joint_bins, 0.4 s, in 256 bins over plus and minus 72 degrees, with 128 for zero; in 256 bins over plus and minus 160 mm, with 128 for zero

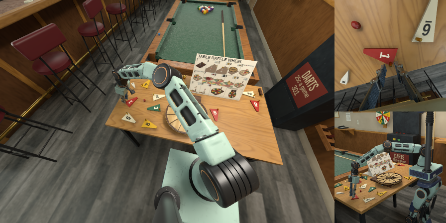R joints -36 79 45 51 -45 52 -18, 429 601 48, 1 24 -97, -100 2 0, 30. Torso joints 430. Base. Camera -14 151 750, 50 12 -86, 24 -97 0

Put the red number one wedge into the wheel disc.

128 130 128 127 127 127 128 55 128 128 128 128
